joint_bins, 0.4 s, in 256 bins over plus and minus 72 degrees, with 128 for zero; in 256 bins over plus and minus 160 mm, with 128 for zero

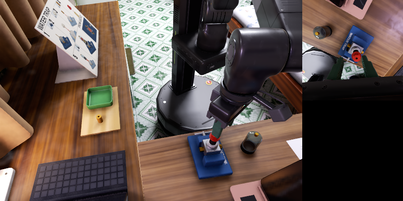R joints 32 48 54 0 79 133, 557 -390 911, 0 0 -100, 25 -97 0, 42. Torso joints 347. Camera 730 -655 1335, -61 26 -75, 45 89 -6

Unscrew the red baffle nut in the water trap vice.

130 129 126 129 129 144 97 128
